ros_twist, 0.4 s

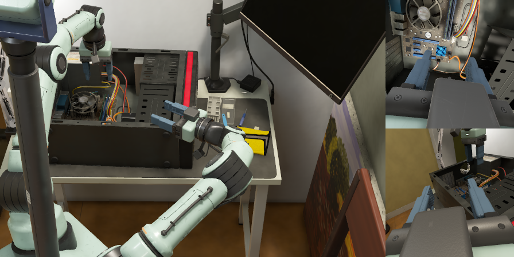R 427 176 283, -26 97 0, 97 26 0, 60. L 451 501 227, 4 3 -100, 68 -74 0, 60. Camera -447 -811 1411, 53 52 -67, 71 -71 1

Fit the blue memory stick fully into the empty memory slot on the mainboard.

right_twist: {linear: {x: 0.000, y: 0.000, z: 0.000}, angular: {x: 0.00, y: 0.00, z: 0.00}}
right_gripper: {position: 0.060}
left_twist: {linear: {x: 0.000, y: -0.001, z: 0.001}, angular: {x: 0.00, y: 0.00, z: 0.00}}
left_gripper: {position: 0.060}
